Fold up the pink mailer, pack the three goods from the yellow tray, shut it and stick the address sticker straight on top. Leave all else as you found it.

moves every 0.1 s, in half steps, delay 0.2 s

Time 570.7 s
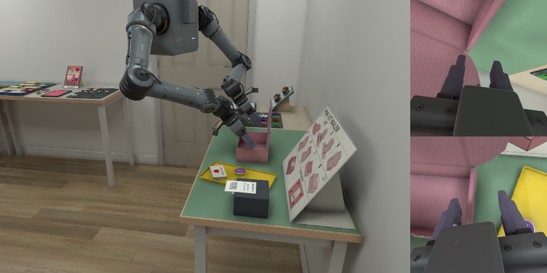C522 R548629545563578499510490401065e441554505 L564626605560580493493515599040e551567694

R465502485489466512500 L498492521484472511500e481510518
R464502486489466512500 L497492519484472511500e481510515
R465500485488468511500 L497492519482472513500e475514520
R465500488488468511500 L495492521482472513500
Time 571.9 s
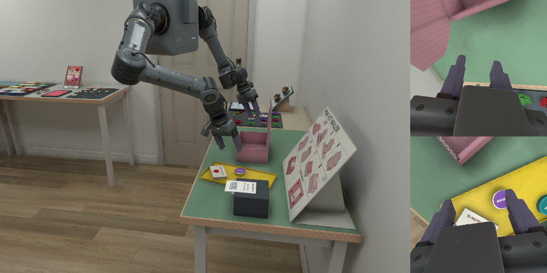C522 R525630536533593514579481441079e438539496 L561620619539591489430537561040e530578707

R479512483488468514500e522492497 L497492519484472511500
R482512481488468514500e528492498 L498490518484472511500
R483512480488468511500 L497492517484474511500
R481514479489468512500 L497496510490484507500
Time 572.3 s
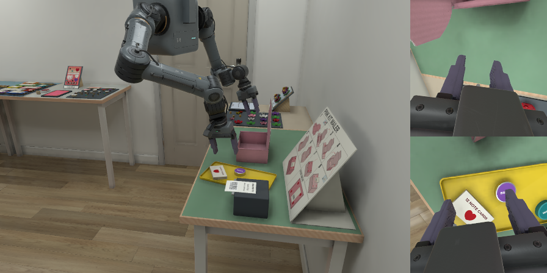C522 R520633532521597512592485465079e441537495 L561618623533593484415536539040e519582709

R482516478489468512500
R485514479488466511500
R482514478488468511500
R481516477489468512500
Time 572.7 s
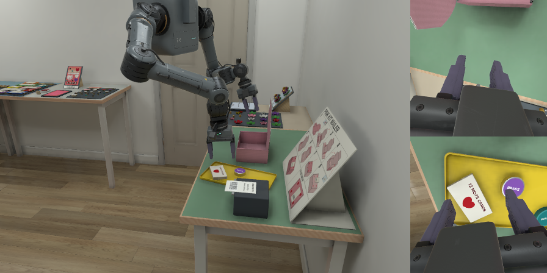C522 R516636527510599508599491490079e446537496 L560617625530593481411535528040e513584708

R486514480489470512500
R494508487492482506500 L501500502
R498502497497494502500
R497500500
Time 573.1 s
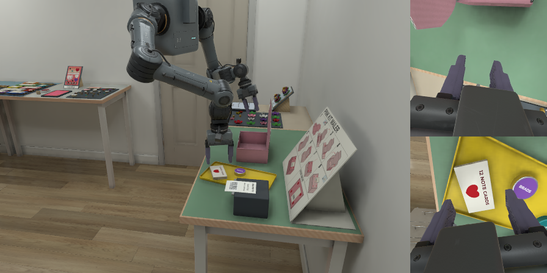C522 R513639522500600501599500514079e451538496 L560617625530593482411535528040e513584709

hold
R500504500
R498522501
R498540501
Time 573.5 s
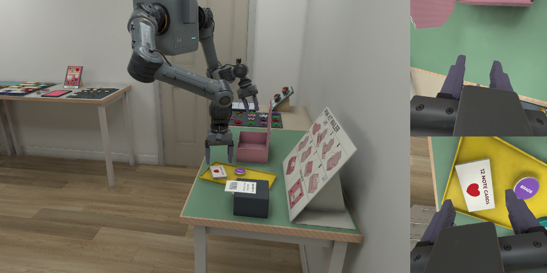C522 R512639522500600500599500515079e451538497 L560617625530593482411535528040e513584709

R498548501
R498544501
R498526501
R499508498
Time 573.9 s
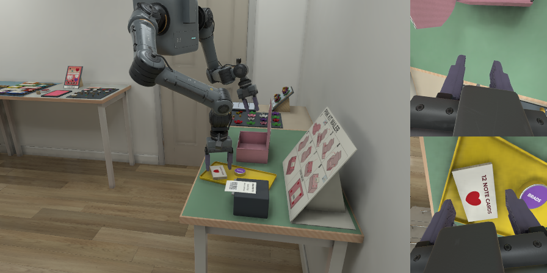C522 R512647522499600500599501515079e452541498 L560617625530593482411535528040e513584709

hold
R500500500500500500496
hold
hold
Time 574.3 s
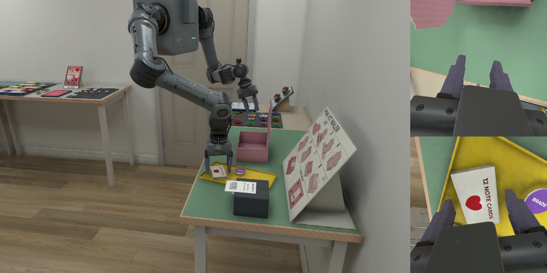C522 R512649522500600500599500515079e453542499 L560617625530593482411535528040e513584709

R500500500499500498496
hold
R498500501500500500496
R500500500
